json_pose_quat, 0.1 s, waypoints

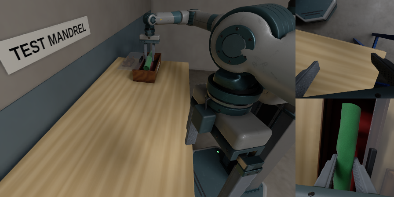R 422 -585 95, 0 0 -100, 92 -38 0, 37. L 497 314 210, 0 0 -100, 0 100 0, 128. Base. Camera 654 478 519, -17 -80 -58, -98 20 0
{"right": {"position": [0.422, -0.585, 0.095], "rotation": [0.002, -0.831, -0.556, 0.001], "gripper": 0.037}, "left": {"position": [0.497, 0.314, 0.210], "rotation": [0.001, 0.000, -1.000, -0.001], "gripper": 0.128}, "base": [0.000, 0.000, 0.000]}

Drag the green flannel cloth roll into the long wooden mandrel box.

{"right": {"position": [0.416, -0.582, 0.032], "rotation": [0.002, -0.831, -0.556, -0.001], "gripper": 0.028}, "left": {"position": [0.497, 0.315, 0.210]}, "base": [0.000, 0.000, -0.001]}
